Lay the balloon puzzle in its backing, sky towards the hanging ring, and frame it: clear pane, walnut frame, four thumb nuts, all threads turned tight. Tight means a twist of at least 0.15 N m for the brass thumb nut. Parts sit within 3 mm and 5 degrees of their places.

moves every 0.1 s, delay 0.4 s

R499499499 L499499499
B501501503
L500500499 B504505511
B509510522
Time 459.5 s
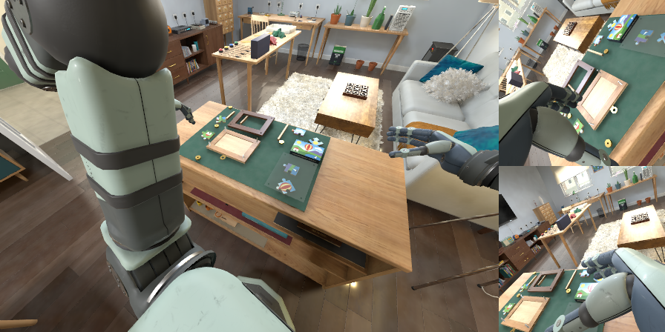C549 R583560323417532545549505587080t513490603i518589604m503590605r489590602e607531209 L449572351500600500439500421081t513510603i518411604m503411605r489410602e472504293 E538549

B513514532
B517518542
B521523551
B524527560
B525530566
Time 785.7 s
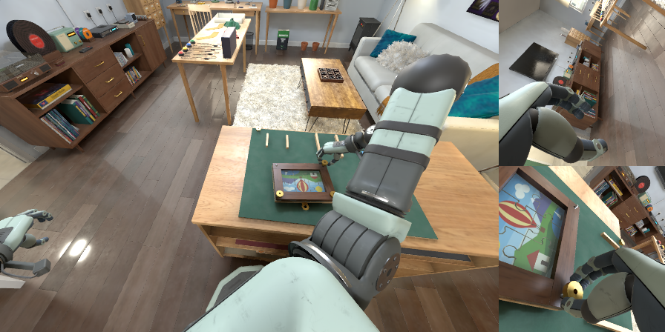C552 R577631358500600500412500547019t513523604i520554605m505555605r492536547e574532320 L367609284469591528527537411040t512487605i520435605m505435605r492466555e390539186 E466552

R500503499500502500500
R500504499500508500500
R500503499500514500500
R500501499500511500500i498492497m500494498r500501499
hold
hold
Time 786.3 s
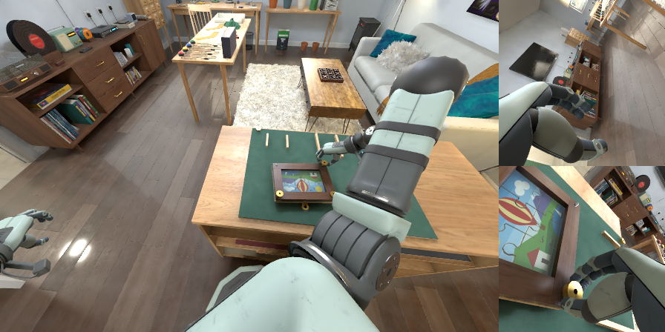C552 R578632359500600500412500548019t513523604i520554605m505555605r492536547e575533320 L367609284469591528527537411040t512487605i520435605m505435605r492466555e390539186 E466552

hold
R500500500501521500500
R500500501501543500500t502514496i499493498
R500500501500552500500
R500500501500552500500
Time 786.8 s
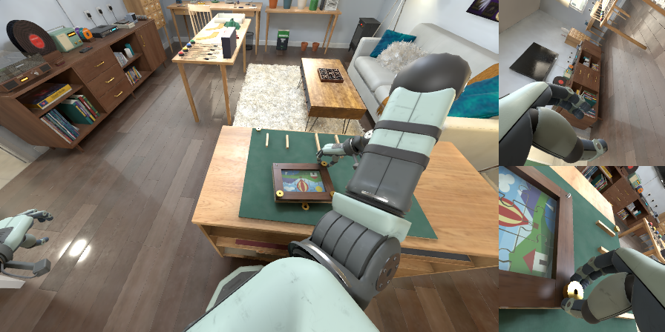C552 R578633359500600500419500559019t512523604i519554605m505555605r492536546e574532320 L367609284469591528527537411040t512487605i520435605m505435605r492466555e390539186 E466552

R500500501501549500500
R500501501501546500500
R500501501500544500500t502514497i499495499e456493506
R501501501500542500500
R501501501500542500500
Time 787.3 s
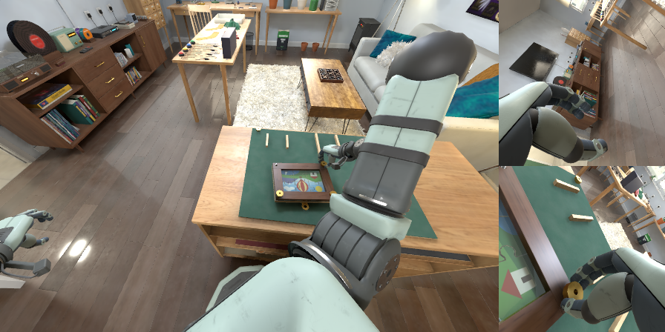C552 R577633359500600499477501597019t512522604i519553605m505555605r492537546e565524319 L367609285469591528527537411040t512487605i520435605m505435605r492466555e390539186 E466552

R501501501500544500500
R501501502500547500500
R501502502501549500500t504514496
R502502501501551500500
R502501501500553500500
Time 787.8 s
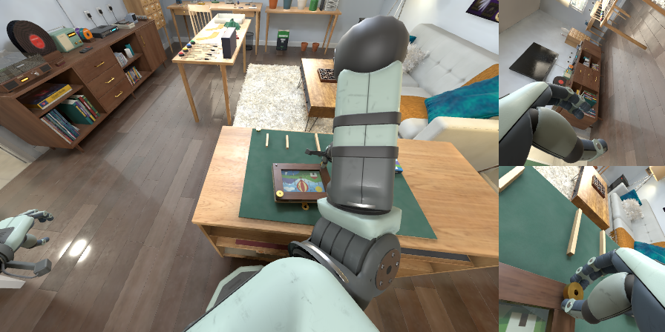C552 R578633360500600500555500584019t511522605i519553605m505555605r492537546e541522321 L367609284469591528528537411040t512487605i520435605m505435605r492466555e390539186 E466552

R502502501500553501500
R502502501500553501500
R501501501500552501500
R501502500500552501500
R501502500500552501500
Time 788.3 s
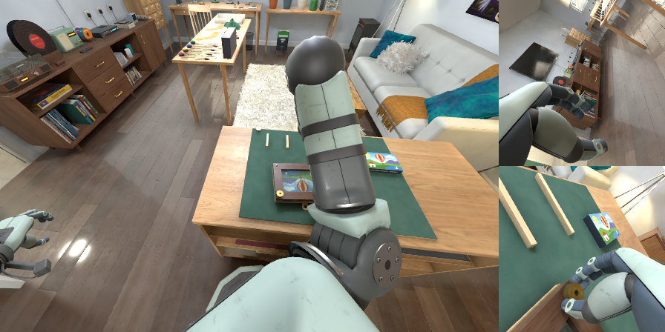C552 R579633360500600501600500507019t511522605i519553605m505555605r492537546e527529324 L367609284469591529528537411040t512487605i520435605m505435605r492466555e391539186 E466552

R501501500500553501500
R501501500500548501500t504510498i500495499m500495499
R501501500500530502500t501503500i500498500m500498500
R501501500500511502500t500499500i499500500m500499500
Ri499501500m500500499
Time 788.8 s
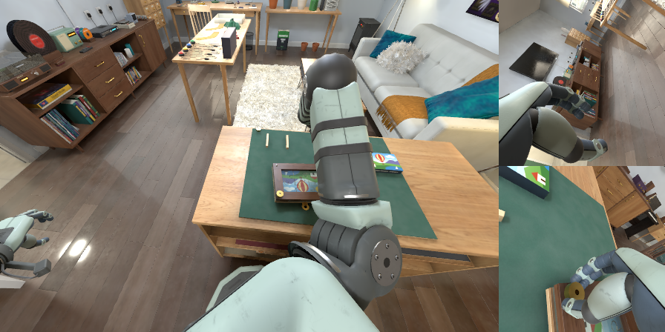C552 R579633359501600501561500421019t511523604i519554605m505556605r492537546e540537331 L367609284469591529527537411040t512487605i520435605m505435605r492466555e391540186 E466552

Rt500499500m500501500
Rt500499500i500501500
Rt500497500i500503500m500503500
Rt501494500i501508500m500507500r500499502
Rt501493500i501510499m500509499r500498505
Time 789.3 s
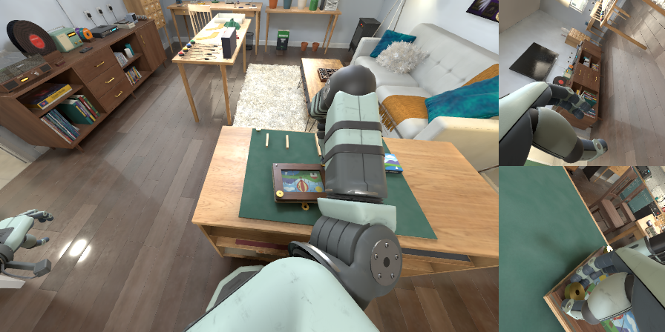C552 R579634359501600500519500402021t511522604i519555606m505557606r492537546e551541333 L367609284469591528527537411040t512487605i520435605m505435605r492466555e390539186 E466552

Ri501507500m500505500r500498506
Rr500498506
Rm500499500r500499504
Rt501499500r500500503
hold
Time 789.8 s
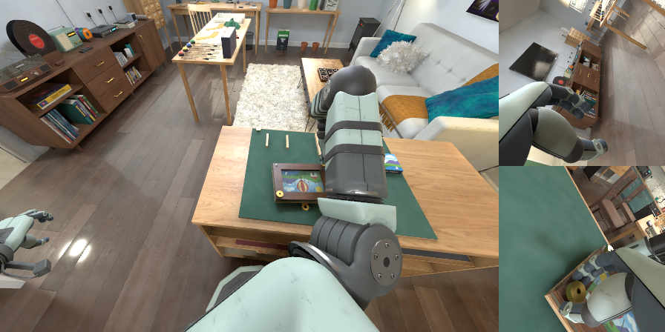C552 R579634359500600500519500402033t512517605i519562605m505564605r492535548e551541333 L367609284469591528527537411040t512487605i520435605m505435605r492466555e390539186 E466552

hold
R500495499500478500500
R500491499500456500500
R499488499500447499500
R500489498500447499500
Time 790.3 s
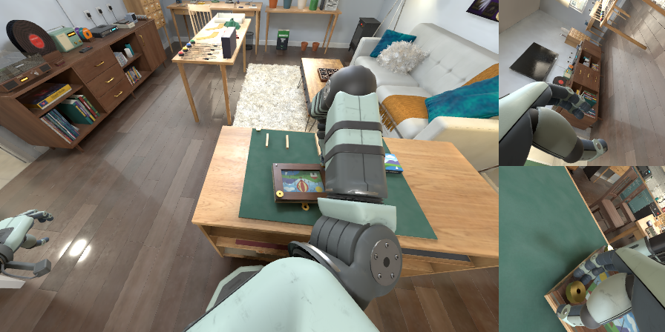C552 R579634359500600500519500402039t513514604i520566606m505565605r492534555e551541333 L367609284469591528527537411040t512487605i520435605m505435605r492466555e390539186 E466552

R501493499500448500500e466481483
R501498499500448500500
R501500500500447500500
R501499500500447500500
R501500500500447500500
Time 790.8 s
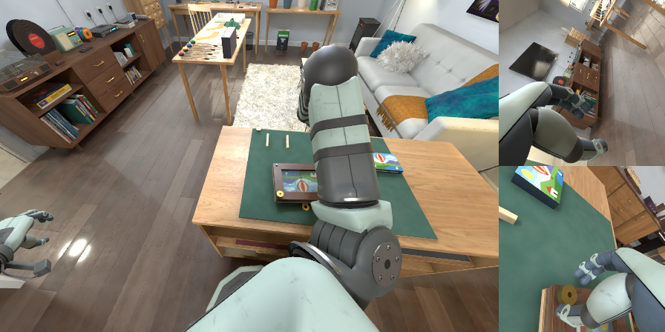C552 R579630359500600500585500448039t513514604i520566606m505565605r492534555e536532328 L367609284469591528528537411040t512487605i520435605m505435605r492466555e391539186 E466552

R501500500500448500500
R501499500500449500500
R501500499501451500500e528493499
R501500499501452500500e522504506
R501499500500453500500e529508508
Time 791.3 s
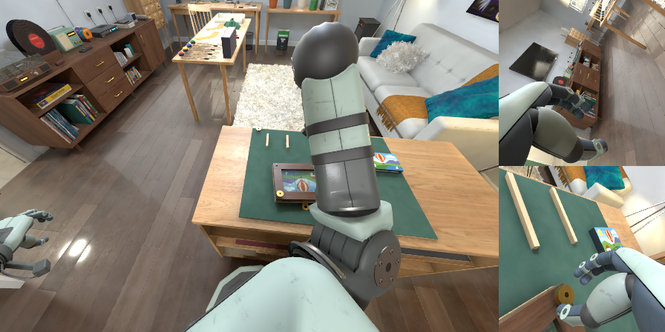C552 R579629359500600499590501543039t513514604i520566606m505565605r492534555e528523320 L367609284469591528527537411040t512487605i520435605m505435605r492466555e391539186 E466552

R501499501500452500500
R502499500500450500500
R502499500500448500500
R501500499500447500500
R500500499500447500500
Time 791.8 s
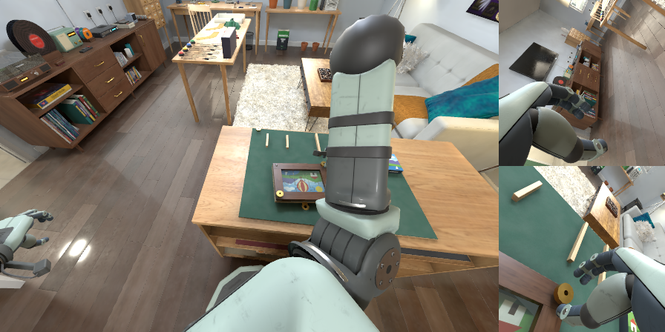C552 R579629359500600499522501597039t513514604i520566606m505565605r492534555e543521320 L367609284469591528527537411040t512487605i520435605m505435605r492466555e391539186 E466552

R500500500500446500500
R500500499500446500500
R500500498500447500500e521525505
R501499498500447500500e522523501
R501499499500447500500
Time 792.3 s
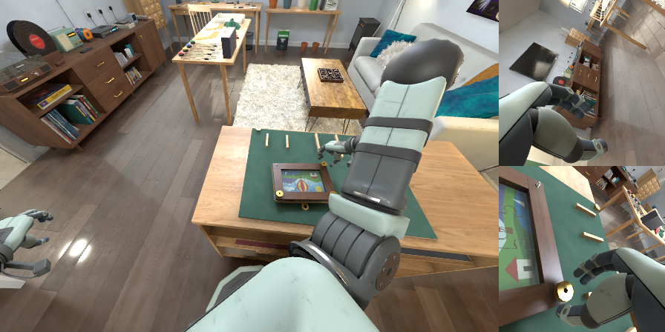C552 R579629359500600500432500573039t513514604i520566606m505565605r492534555e567528320 L367609284469591528527537411040t512487605i520435605m505435605r492466555e390539186 E466552

R500499499499447499500e513524505
R500500499499448499500
R500498499500458500500
R501499498500478500500
hold
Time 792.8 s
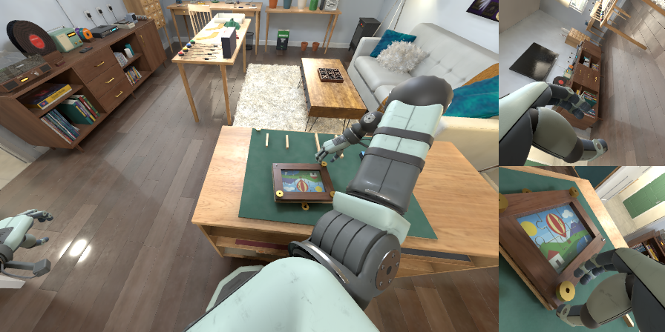C552 R579629359500600501402500481039t513514604i520566606m505565605r492534555e578542323 L367609284469591528527537411040t512487605i520435605m505435605r492466555e390539186 E466552

hold
hold
hold
R497503499
R495507498t500502500i500498500m500498500
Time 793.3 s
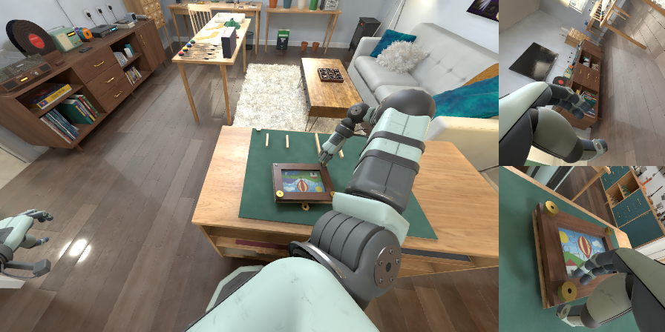C552 R579629359500600500422500437039t513514604i520566606m505565605r492534555e580549325 L367609284469591528527537411040t512487605i520435605m505435605r492466555e390539186 E466552

R496509497t500505500i500494500m500495500
R498509498
R500506499500499500500t500505500i500494500m500495500
Rt500504500i500494500m500495500
Rt500504500i500494500m500495500
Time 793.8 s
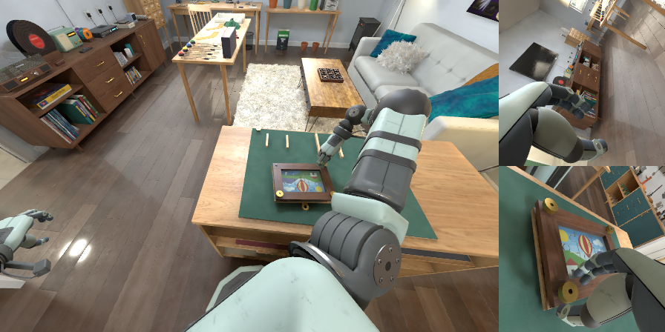C552 R578631359500600500422500437037t513514604i520565606m505564605r492534555e578549326 L367609284469591528527537411040t512487605i520435605m505435605r492466555e390539186 E466552

R500499498t500504500i500494500m500495500
Rt500504500i500498500m500495500
Rt500499500m500495500
Rt500502499i500497499m500499499
Rt500507498i500494498m500498498r500500499
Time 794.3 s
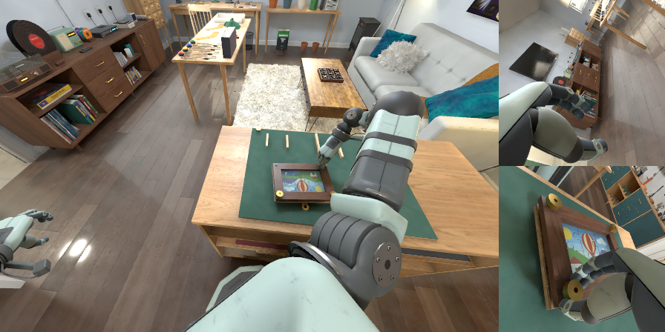C552 R577634359500600500423500437023t513521605i520556606m505556605r492534555e578551327 L367609284469591528527537411040t512487605i520435605m505435605r492466555e390539186 E466552

R500499499500504500500t501512497i499493498m500497498r500500497
R500499500500523500500t501511498e504488492
R499499500500542500500t501510498
R499498500501551500500t501509498r500500498
R500498500501553500500r500500498
R500499500501553500500r500500498
R500499501501553500500
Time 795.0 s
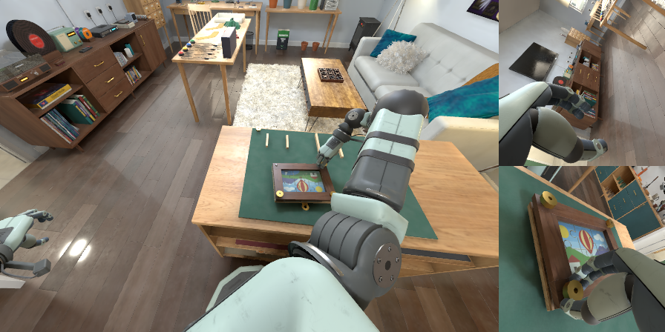C552 R577634359500600500414500449019t513522604i520554605m505554605r492534553e579549326 L367609284469591528527537411040t512487605i520435605m505435605r492466555e390539185 E466552

R500498501501553500500t502512497i499493498m500496499r500500498
R500498501501553500500t502513497
R500499501501553500500t502514496i499492498m500495498r500501498e475480499
R500499501501553500500r500501498
R500499501500552500500
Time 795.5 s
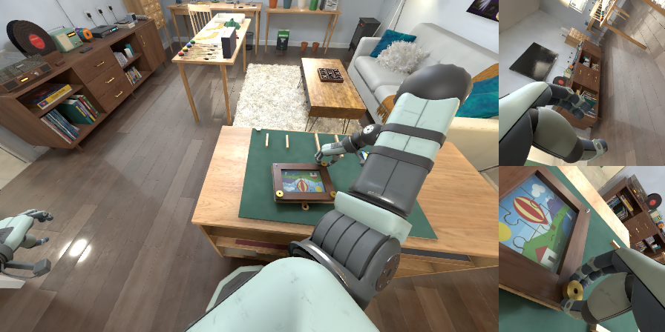C552 R577634359500600500410500543019t512521604i520554605m505553605r492534550e578534319 L367609284469591528527537411040t512487605i520435605m505435605r492466555e390539186 E466552

R501499501500551500500r500501499
R501499501501547500500
R501499501501544500500
R501500501501543500500
R501500501500543500500t504514497
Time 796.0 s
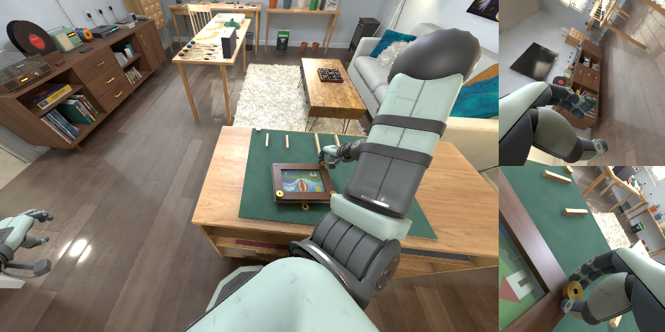C552 R577634360500600499487501599019t512521604i521553605m506553605r492535548e564523318 L367609284469591528527537411040t512487605i520435605m505435605r492466555e390539186 E466552

R501500500500545500500
R501500500500548500500
R501500500500551500500
R501500500500554500500
R501500500500555500500
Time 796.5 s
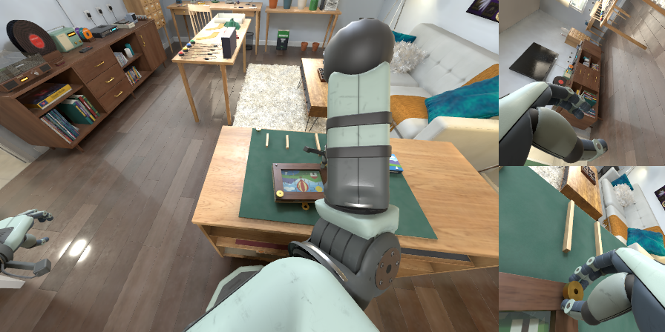C552 R578634359499600500565501576018t512521604i521553606m506553605r492536547e538523322 L367609284469591528528537411040t512487605i520435605m505435605r492466555e391539186 E466552

R501500500500554500500
R501500500500554500500
R501500500500554500500
R501500500500554501500
R500500500500554501500
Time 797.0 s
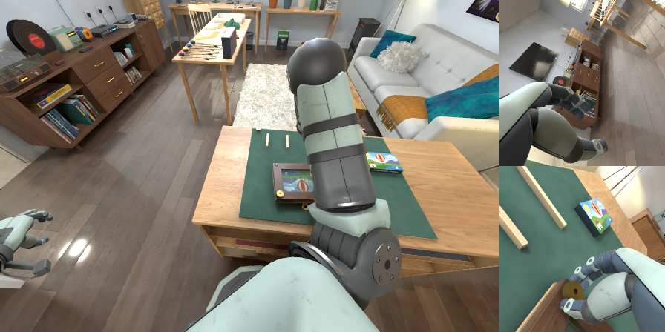C552 R579634359500600501600500491019t512521605i521553606m506553605r492536547e528529325 L367609284469591528528537411040t512487605i520435605m505435605r492466555e391539186 E466552

R500500500500550501500t503511497i499495498m499497499
R501500500500532501500t501504499i499498499m500499499
Rt500499500i500501500m501500500
Rm501500500
Rt501499500i500501500m500501500
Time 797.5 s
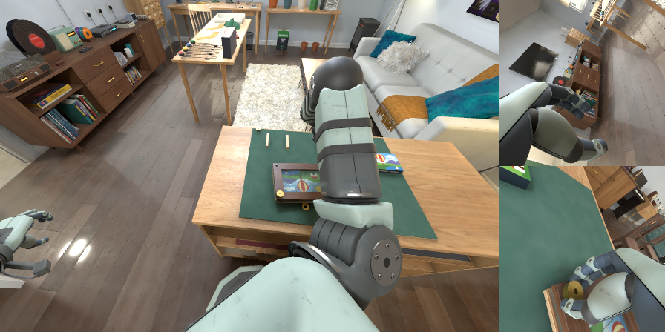C552 R578634359501600501546500411018t512522605i521553606m506553605r492536547e544538332 L367609284469591528527537411040t512487605i520435605m505435605r492466555e391539185 E466552

Rt501499500i500501500
R501500499500500501500t501497500i500503500m500503500
Rt501494500i500508500m500507500r500499502
Rt501493500i500510500m500511500r500499504
Rt500495500m500508500r500499504
